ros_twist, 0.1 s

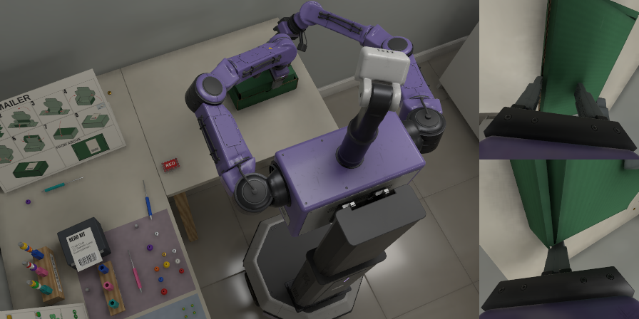R 680 -84 856, 20 58 -79, -17 81 55, 0. L 531 -23 896, 21 1 -98, 98 3 21, 63. Base. Camera -304 433 2321, 37 -15 -91, -37 -93 0

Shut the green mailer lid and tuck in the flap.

right_twist: {linear: {x: 0.000, y: 0.000, z: 0.000}, angular: {x: 0.00, y: 0.00, z: 0.00}}
right_gripper: {position: 0.000}
left_twist: {linear: {x: -0.009, y: 0.000, z: -0.026}, angular: {x: -0.02, y: 0.39, z: 0.04}}
left_gripper: {position: 0.068}
cmd_vel: {linear: {x: 0.000, y: 0.000}, angular: {z: 0.00}}
